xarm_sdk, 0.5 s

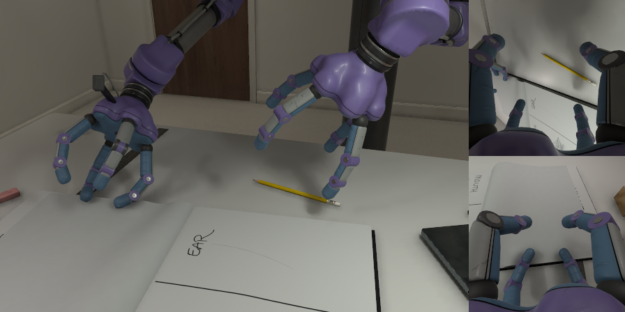R 926 -151 54, 81 23 -54, -17 -79 -59, 80, tips 0 -50 179, 50 0 179, 0 50 179, -50 0 179. L 682 118 110, 13 -55 -83, -89 30 -34, 153, tips 0 88 184, 104 0 181, 0 -85 183, -104 0 181. Camera 1275 425 430, -70 -54 -46, -59 81 -4
right.set_servo_cartesian([925.7, -151.0, 54.5, -132.3, -36.6, -45.6])
right.set_gripper_position(346)
right.move_thumb(0.0, -49.5, 178.8)
right.move_index(49.6, 0.0, 179.0)
right.move_middle(0.3, 49.7, 178.9)
right.move_ring(-49.8, -0.1, 179.0)
left.set_servo_cartesian([681.7, 118.3, 110.3, -157.9, -26.7, -118.9])
left.set_gripper_position(666)
left.move_thumb(0.0, 88.0, 183.5)
left.move_index(103.6, 0.2, 180.9)
left.move_middle(0.0, -84.7, 183.5)
left.move_ring(-103.9, 0.3, 181.1)

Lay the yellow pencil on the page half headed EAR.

right.set_servo_cartesian([921.7, -151.6, 46.4, -132.1, -36.6, -45.7])
right.set_gripper_position(417)
right.move_thumb(0.0, -49.7, 178.8)
right.move_index(49.4, 0.0, 179.1)
right.move_middle(-3.7, 65.7, 181.0)
right.move_ring(-54.5, 1.9, 179.9)
left.set_servo_cartesian([682.2, 118.2, 109.8, -158.0, -26.7, -118.9])
left.set_gripper_position(850)
left.move_thumb(0.0, 109.5, 178.4)
left.move_index(146.1, 0.2, 157.6)
left.move_middle(0.0, -109.9, 179.1)
left.move_ring(-146.4, 0.2, 157.0)
